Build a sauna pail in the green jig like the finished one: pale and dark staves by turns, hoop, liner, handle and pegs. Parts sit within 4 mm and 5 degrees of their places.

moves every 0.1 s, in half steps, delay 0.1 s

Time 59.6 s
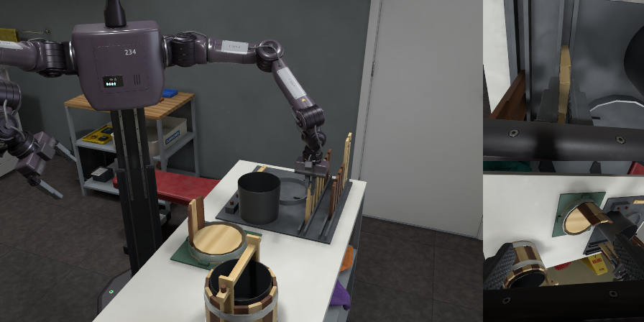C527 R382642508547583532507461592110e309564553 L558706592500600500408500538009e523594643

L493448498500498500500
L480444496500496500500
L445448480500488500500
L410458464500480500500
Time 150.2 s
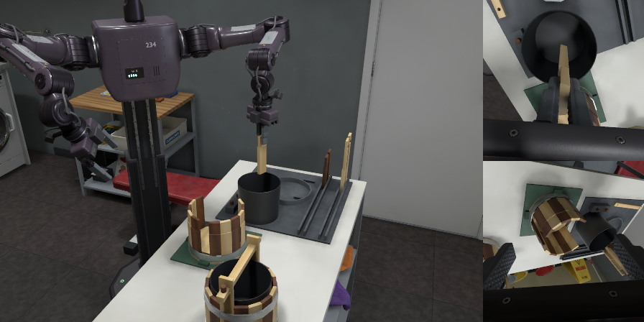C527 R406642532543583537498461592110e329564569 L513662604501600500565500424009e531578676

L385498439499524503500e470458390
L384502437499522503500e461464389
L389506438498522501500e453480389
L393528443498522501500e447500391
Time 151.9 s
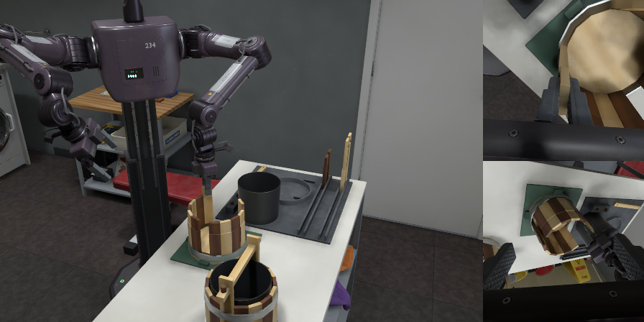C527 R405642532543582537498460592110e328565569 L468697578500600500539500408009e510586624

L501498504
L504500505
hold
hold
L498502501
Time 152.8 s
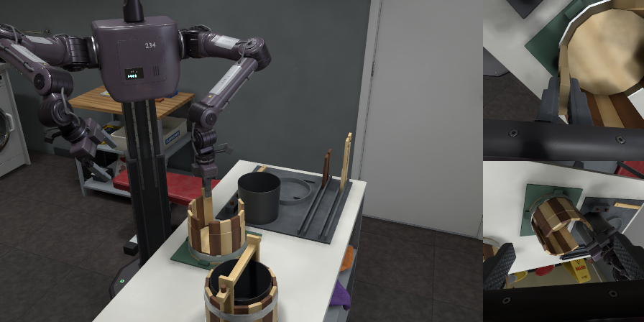C527 R405642532543582537498460592110e328565569 L468699578500600500538500408009e509587624

L501526502
L501524502
L499520503
hold
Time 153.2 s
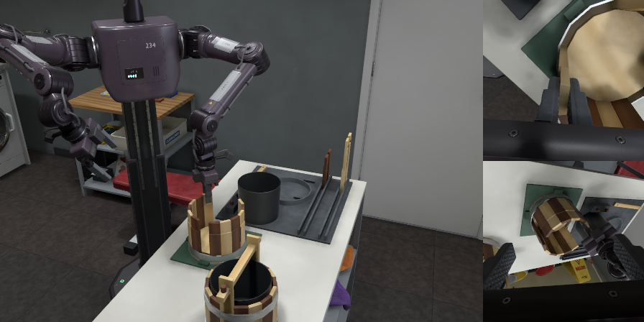C527 R405642532543582537498461592110e328565569 L468705578500600500539500408009e508591623

hold
L501504504
hold
L501504504501500502518
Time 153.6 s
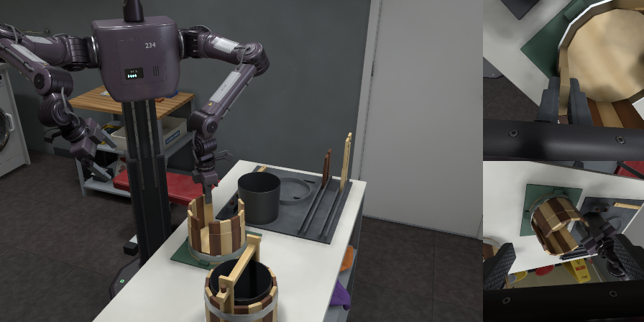C527 R405642532543582537498461592110e329565569 L468705578500600500538500408009e508592623

hold
L499504504500500500500
hold
L501494502
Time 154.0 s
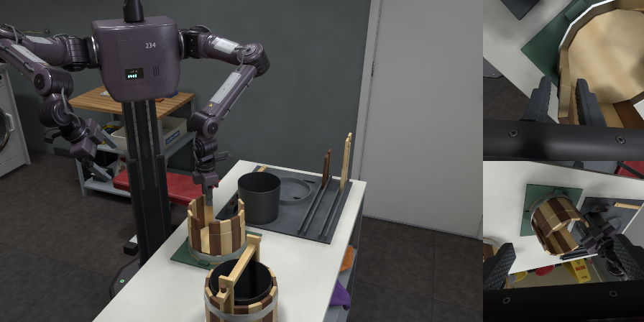C527 R405642532543582537498460592110e329565569 L468706578500600500538500408027e508592623

L501474502
L504456505
L520444517500496500500
L544440532500490500500e537458541
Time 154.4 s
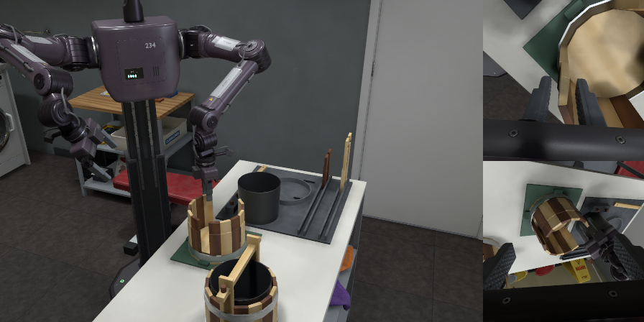C527 R405642532543582537498460592110e328565569 L468699579500600500539500408027e510589624

L576452551500486500500
L603468569500482500500
L614482578500478500500e565502613
L614490578500478500500e553512617
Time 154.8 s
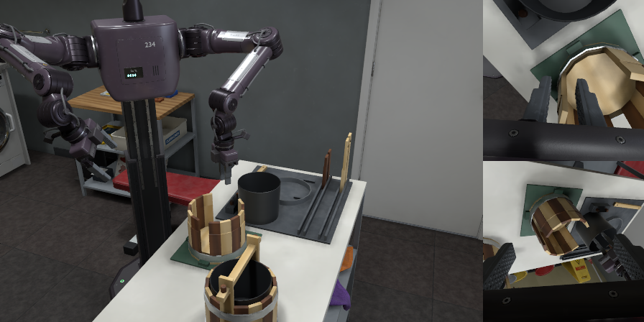C527 R405642532543582537498460592110e328564569 L486690590500600500550500413027e521582639

L614496578500478500500e541514619
L614496576500478500500e527522613
L612500579502478499500e517520608
L614500578502476499500e505512597
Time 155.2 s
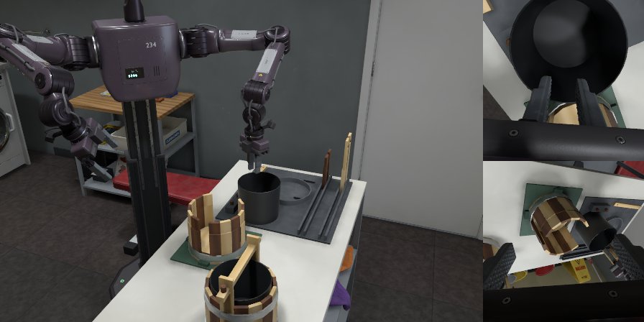C527 R406642532543583537498461592110e329565569 L512689607500600500563500423027e531585667

L614498576500476500500e497506585
L614498576500478500500
L612498577499478498500
L612500577501478497500
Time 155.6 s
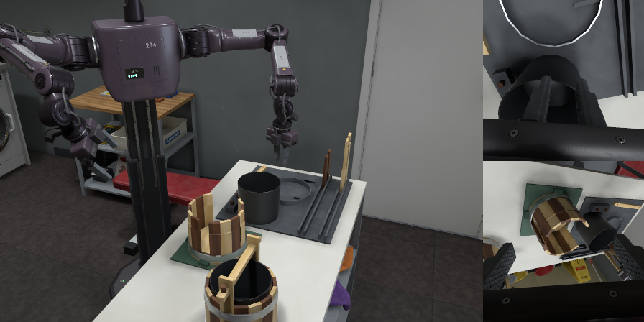C527 R406642532543583537498461592110e329565569 L538689624499600500576500435027e531588689

L611500575502478499500
L611500575500478500500
L611502575499478498500
L607506574501478497500
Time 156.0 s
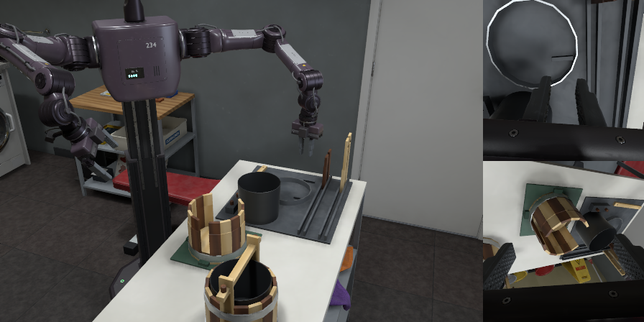C527 R406642532543583537498461592110e329565569 L566690642499600500587500451027e529590699

L595510565501480497500
L579516554499484498500
L549520534
L520522515500496500500
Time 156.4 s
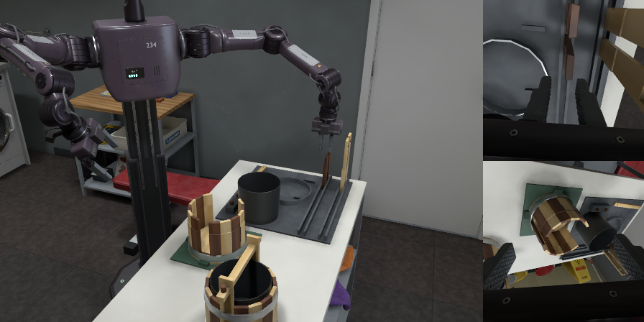C527 R406642532543583537498461592110e329565569 L584694654500600500592500461027e530591695

L503512503
L498502501
hold
hold
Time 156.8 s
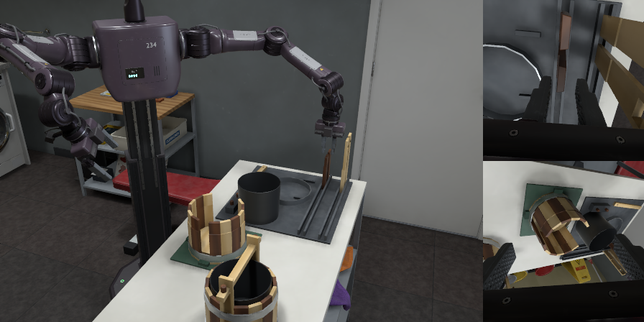C527 R406642532543583537498461592110e329565569 L585696654499600500592500462027e530591693

hold
hold
L494496500
L492496501
L494496500
